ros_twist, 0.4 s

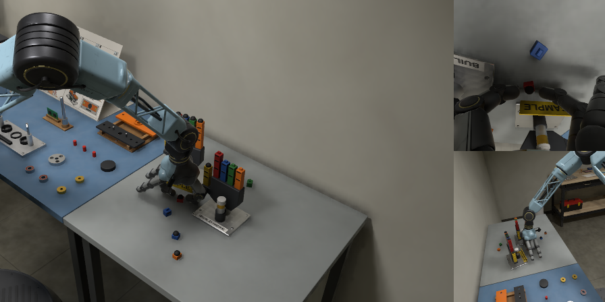R 698 -56 15, 8 16 -98, -77 63 4, 33, tips 0 -30 158, 30 124 157, 0 27 160, -30 124 157. Base. Camera 399 -1164 1022, 30 76 -58, 94 -32 7

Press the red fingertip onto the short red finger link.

twist: {linear: {x: -0.001, y: -0.001, z: -0.020}, angular: {x: 0.00, y: 0.00, z: 0.00}}
gripper: {position: 0.022}
thumb: {thumb_x: 0.000, thumb_y: 0.016, thumb_z: 0.000}
index: {index_x: 0.000, index_y: 0.000, index_z: 0.000}
middle: {middle_x: 0.000, middle_y: -0.012, middle_z: 0.000}
ring: {ring_x: 0.000, ring_y: 0.000, ring_z: 0.000}
cmd_vel: {linear: {x: 0.000, y: 0.000}, angular: {z: 0.000}}
